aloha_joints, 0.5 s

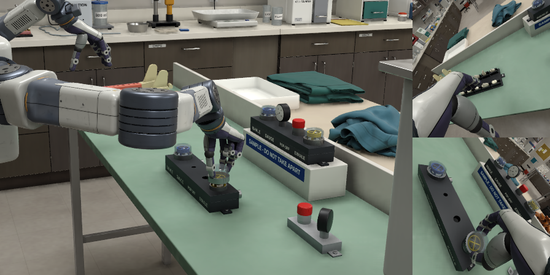R joints 101 78 -108 116 -108 48 -151, 519 -326 92, 0 0 -100, 96 29 0, 39, tips 15 19 124, 24 74 125, 7 73 125, -10 42 56, -22 42 51. L joints 81 55 -52 122 68 -101 56, 500 229 258, 0 0 -100, -100 0 0, 96, tips 15 12 123, 21 -106 124, 4 -106 125, -13 -107 122, -28 -104 102. Torso joints 667. Base. Camera -401 -1368 605, 62 73 -30, 77 -64 1
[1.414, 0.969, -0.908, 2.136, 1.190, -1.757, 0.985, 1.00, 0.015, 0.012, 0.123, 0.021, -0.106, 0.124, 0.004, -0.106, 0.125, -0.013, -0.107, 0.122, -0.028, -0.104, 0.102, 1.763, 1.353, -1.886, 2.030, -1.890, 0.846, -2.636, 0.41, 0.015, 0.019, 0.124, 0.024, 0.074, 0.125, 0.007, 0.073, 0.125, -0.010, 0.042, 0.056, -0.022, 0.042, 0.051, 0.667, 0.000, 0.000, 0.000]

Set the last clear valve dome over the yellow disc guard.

[1.414, 0.969, -0.908, 2.136, 1.191, -1.757, 0.985, 1.00, 0.015, 0.012, 0.123, 0.021, -0.106, 0.124, 0.004, -0.106, 0.125, -0.013, -0.107, 0.122, -0.028, -0.104, 0.102, 1.735, 1.348, -1.896, 2.025, -1.920, 0.817, -2.621, 0.26, 0.017, 0.048, 0.116, 0.022, 0.058, 0.121, 0.006, 0.058, 0.120, -0.011, 0.042, 0.057, -0.022, 0.042, 0.051, 0.667, 0.000, 0.000, 0.000]
